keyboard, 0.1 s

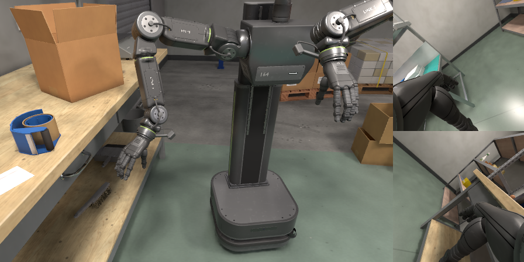R -207 545 691, -19 97 -15, -45 -23 -86, 81, tips 13 -10 103, 18 89 104, 3 90 105, -10 90 102, -24 89 85. L 333 280 603, 0 100 0, -11 0 99, 81, tips 13 10 103, 18 -89 104, 3 -90 105, -11 -90 102, -24 -88 86. Camera 1304, 0 49 87, 100 0 0

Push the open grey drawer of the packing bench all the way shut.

-
